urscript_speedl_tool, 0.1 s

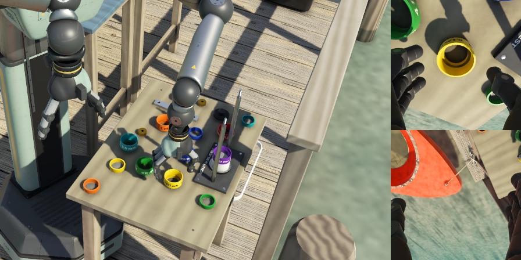R -186 902 928, 0 100 0, 72 0 69, 126, tips 0 -75 145, 23 74 147, 0 74 147, -23 74 147. L 80 1269 1126, 1 100 0, 99 -1 14, 79, tips 0 49 145, 23 -48 146, 0 -48 147, -23 -47 146. Base. Camera 1334, 8 70 71, 99 -11 0

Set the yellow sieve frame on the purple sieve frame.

speedl(in_tool([0.000, 0.000, 0.000, 0.00, 0.00, 0.00]), a=5) # right
rq_move(0) # right
set_thumb([0.000, 0.000, 0.000]) # right
set_index([0.000, 0.000, 0.000]) # right
set_middle([0.000, 0.000, 0.000]) # right
set_ring([0.000, 0.000, 0.000]) # right
speedl(in_tool([-0.001, 0.009, 0.071, 0.00, 0.00, 0.00]), a=5) # left
rq_move(118) # left
set_thumb([0.000, -0.040, 0.000]) # left
set_index([0.000, 0.040, 0.000]) # left
set_middle([0.000, 0.030, 0.000]) # left
set_ring([0.000, 0.040, 0.000]) # left
set_base([0.000, 0.000, 0.00])
